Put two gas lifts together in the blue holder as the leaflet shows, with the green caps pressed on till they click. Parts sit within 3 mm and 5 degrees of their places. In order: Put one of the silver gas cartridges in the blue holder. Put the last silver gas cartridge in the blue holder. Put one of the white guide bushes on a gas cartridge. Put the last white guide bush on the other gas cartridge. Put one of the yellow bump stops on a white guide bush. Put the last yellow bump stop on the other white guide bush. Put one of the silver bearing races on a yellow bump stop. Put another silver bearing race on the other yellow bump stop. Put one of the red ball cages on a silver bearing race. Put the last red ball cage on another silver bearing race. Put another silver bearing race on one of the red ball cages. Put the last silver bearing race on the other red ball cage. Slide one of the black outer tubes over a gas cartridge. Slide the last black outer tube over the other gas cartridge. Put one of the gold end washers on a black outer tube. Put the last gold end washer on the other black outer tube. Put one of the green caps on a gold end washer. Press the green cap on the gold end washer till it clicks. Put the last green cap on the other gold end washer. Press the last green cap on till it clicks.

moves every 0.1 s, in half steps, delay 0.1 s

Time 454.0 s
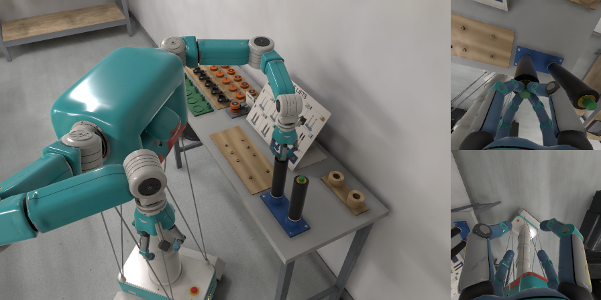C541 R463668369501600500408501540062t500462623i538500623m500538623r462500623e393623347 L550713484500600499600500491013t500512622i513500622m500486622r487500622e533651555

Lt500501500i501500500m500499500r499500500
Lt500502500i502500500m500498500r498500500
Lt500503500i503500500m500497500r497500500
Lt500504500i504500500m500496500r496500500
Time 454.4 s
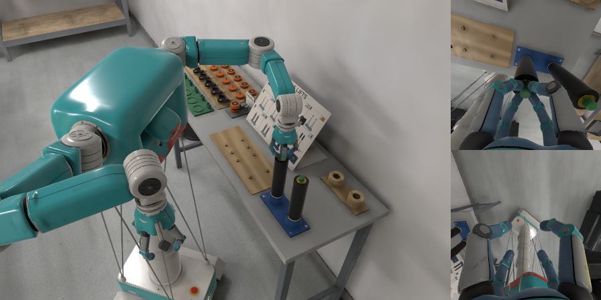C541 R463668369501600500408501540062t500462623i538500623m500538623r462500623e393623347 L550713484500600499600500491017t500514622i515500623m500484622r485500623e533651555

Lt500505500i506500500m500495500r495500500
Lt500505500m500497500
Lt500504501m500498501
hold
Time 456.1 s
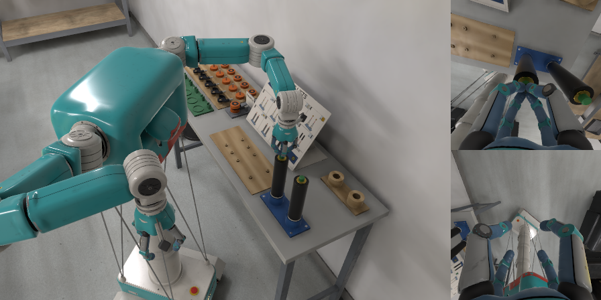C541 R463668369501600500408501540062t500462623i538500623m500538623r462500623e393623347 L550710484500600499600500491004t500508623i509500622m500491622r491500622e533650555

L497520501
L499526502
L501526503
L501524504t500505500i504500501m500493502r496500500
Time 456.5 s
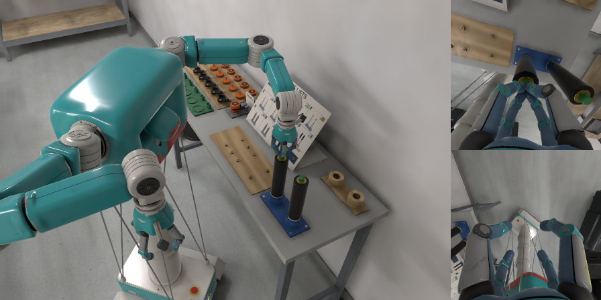C541 R463668369501600500408501540062t500462623i538500623m500538623r462500623e393623347 L550711484501600499600499491003t500509623i509500623m500493622r491500623e533650555

L499514504t500512499i511500500m500485502r488500500
L499502504t500514499i513500500m500483502r486500500
L501494503t500508499i513500500m500481503r490500500
L497492501t500502500i504500500m500483503r497500500
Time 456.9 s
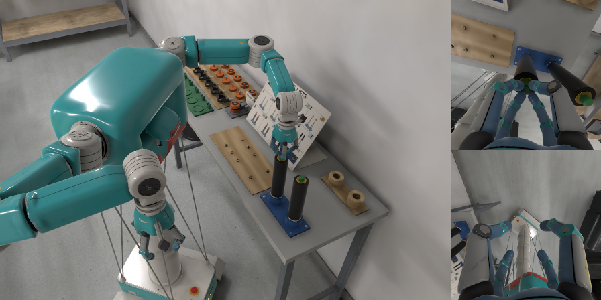C541 R463668369501600500408501540062t500462623i538500623m500538623r462500623e393623347 L550711484500600499600500491016t500518623i516500623m500488620r483500623e533650555

Lm500495501
L498498499i498500500m500503500
L500504500t500499501m500506500
L499510502r501500500
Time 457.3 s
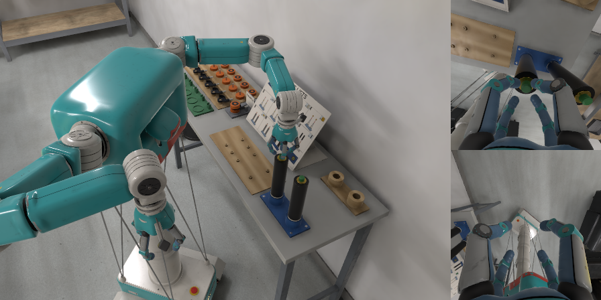C541 R463668369501600500408501540062t500462623i538500623m500538623r462500623e393623347 L550711484500600499600500491032t500520623i521500623m500475623r480500623e533650555

L497510501m500503499
L498508499m500502500
L498504499
hold
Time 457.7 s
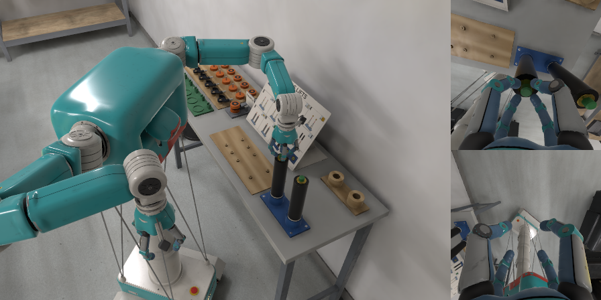C541 R463668369501600500408501540062t500462623i538500623m500538623r462500623e393623347 L550713484500600499600500491026t500519624i520500623m500480623r481500623e533651555

hold
L499498502t500496500i497500501m500504500r504500501
Li496500501m500505500
Li496500500m500504500r504500500
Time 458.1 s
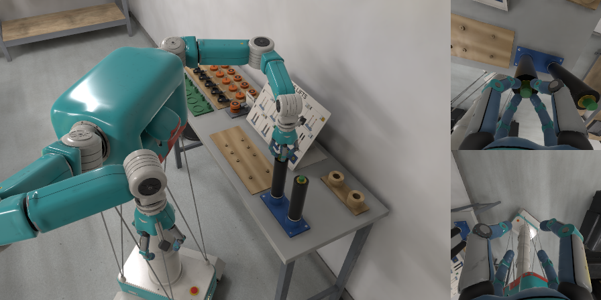C541 R463668369501600500408501540062t500462623i538500623m500538623r462500623e394623347 L550714484500600499600500491023t500518624i519500623m500482623r482500623e533651555

Lt500496498i495500498m500505498r505500498
Lt500499500i498500500m500501500r501500500
L497492501i499500500r501500500
L498488499
Lr501500499
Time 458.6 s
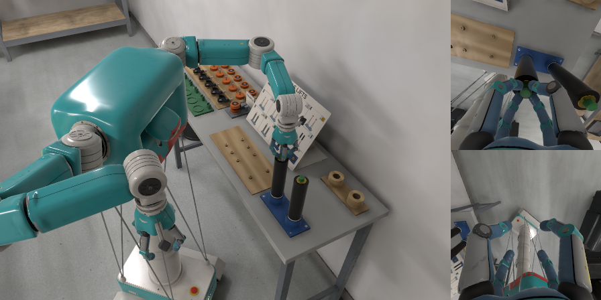C541 R463668369501600500408501540062t500462623i538500623m500538623r462500623e393623347 L550713484500600499600500491018t500515623i515500623m500484624r484500624e533651555

hold
hold
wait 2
L497500501
L497504501
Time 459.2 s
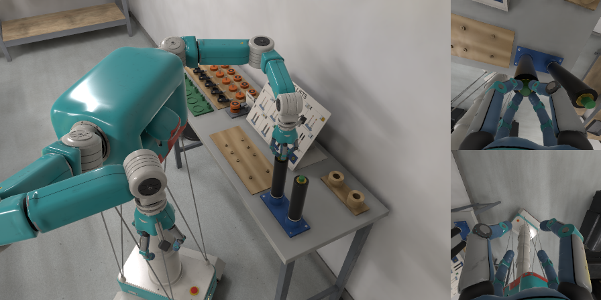C541 R463668369501600500408501540062t500462623i538500623m500538623r462500623e393623347 L550713484500600499600500491018t500515624i515500623m500484624r485500623e533651555

L499504502
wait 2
Lr501500500
Lt500504499i504500500m500497499r497500500
Lt500506499i506500500m500495499r493500500
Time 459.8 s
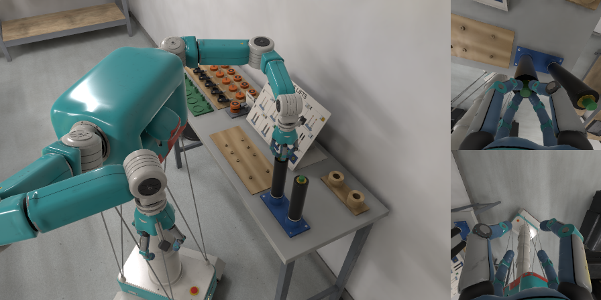C541 R463668369501600500408501540062t500462623i538500623m500538623r462500623e393623347 L550713484500600499600500491018t500515624i515500623m500484624r485500623e533651555

Lr493500500
Lt500503500m500496500r496500500
L498494499
L498480499
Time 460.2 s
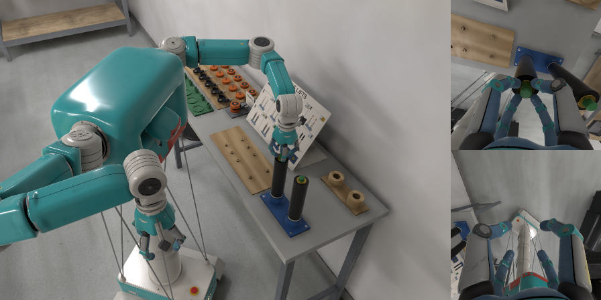C541 R463668369501600500408501540062t500462623i538500623m500538623r462500623e393623347 L550714484500600499600500491028t500521623i520500623m500480623r479500623e533651555

L497460501
L497436501
L497422501
L500420500
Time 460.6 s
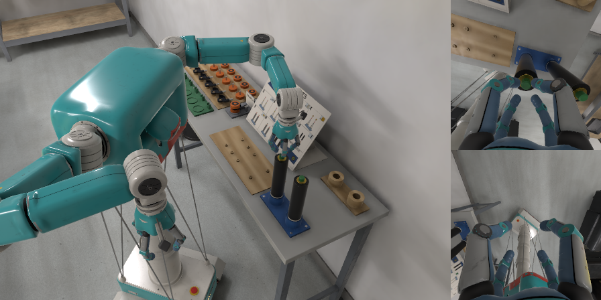C541 R463668369501600500408501540062t500462623i538500623m500538623r462500623e394623347 L550706484500600499600500491029t500521623i521500623m500479623r479500623e533647555

L500428500
L498444499
L497458501
L499476502
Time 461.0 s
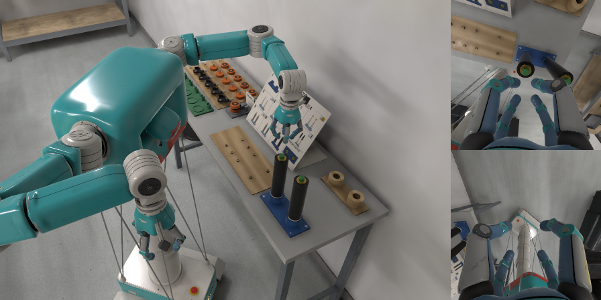C541 R463668369501600500408501540062t500462623i538500623m500538623r462500623e393623347 L550691484500600499600500491029t500521623i521500623m500479623r479500623e533640555

hold
hold
hold
hold
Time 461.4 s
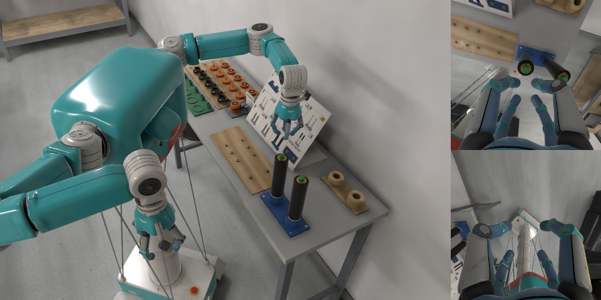C541 R463668369501600500408501540062t500462623i538500623m500538623r462500623e393623347 L550688484500600499600500491029t500521623i521500623m500479623r479500623e533638555

hold
hold
hold
hold
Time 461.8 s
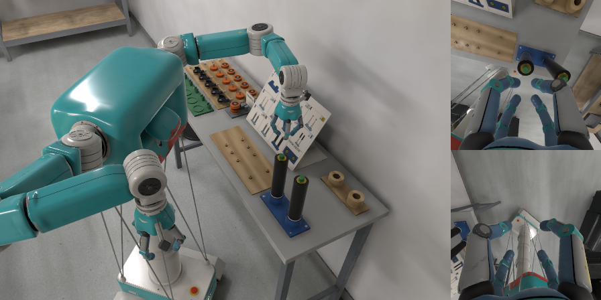C541 R463668369501600500408501540062t500462623i538500623m500538623r462500623e393623347 L550688484500600499600500491029t500521623i521500623m500479623r479500623e533638555

hold
hold
hold
hold
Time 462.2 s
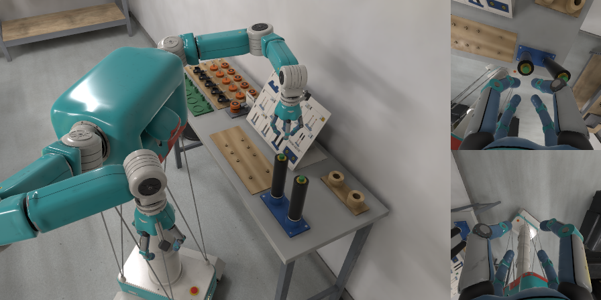C541 R463668369501600500408501540062t500462623i538500623m500538623r462500623e393623347 L550688484500600499600500491029t500521623i521500623m500479623r479500623e533638555

done
